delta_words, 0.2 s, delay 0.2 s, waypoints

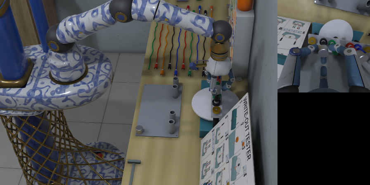R 204 1105 1183, 0 100 0, 45 0 89, 33, tips 0 -26 146, 21 12 146, -21 12 146. Base. Camera 1302, -5 68 73, 100 7 0

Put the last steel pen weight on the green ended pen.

R up 4 tipaway 0 open 4t500500500i502501500m498501500 B500500500
